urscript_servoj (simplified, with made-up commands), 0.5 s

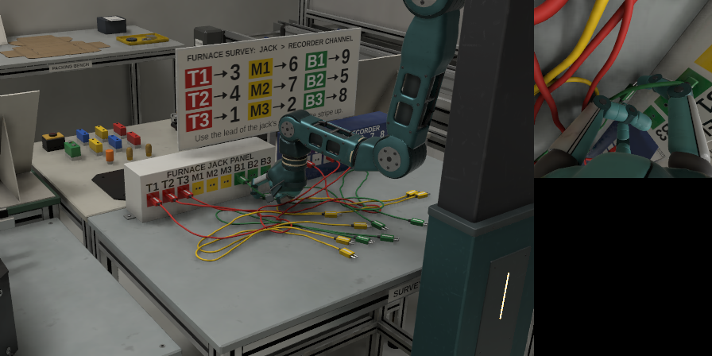R joints -18 1 97 -1 -97 19, 467 90 7, 66 -2 -75, 75 -2 66, 47, tips 0 30 106, 28 16 152, -29 17 153. Torso joints 783. Base. Camera -836 1017 730, 76 -53 -39, -57 -82 3
servoj([-0.3120, 0.0130, 1.6963, -0.0105, -1.6929, 0.3345])
rq_move(173)
set_thumb([0.000, 0.030, 0.106])
set_index([0.028, 0.016, 0.152])
set_middle([-0.029, 0.017, 0.153])
set_torso([0.783])
set_base([0.000, 0.000, 0.0000])

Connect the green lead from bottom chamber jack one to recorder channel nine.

servoj([-0.1375, 0.0111, 1.7076, 0.0019, -1.7034, -0.3039])
set_thumb([0.000, 0.030, 0.107])
set_index([0.028, 0.016, 0.153])
